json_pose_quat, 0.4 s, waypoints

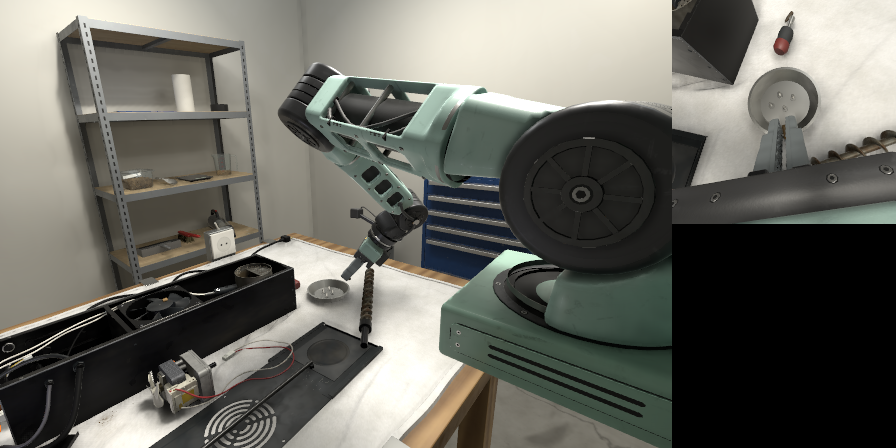R 722 -392 66, 57 28 -77, 44 -90 0, 6. Camera 194 217 436, 65 -70 -28, -74 -67 -3
{"arm": {"position": [0.722, -0.392, 0.066], "rotation": [0.076, -0.917, -0.211, -0.330], "gripper": 0.006}}

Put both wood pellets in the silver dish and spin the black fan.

{"arm": {"position": [0.741, -0.384, 0.038], "rotation": [0.072, -0.917, -0.208, -0.333]}}
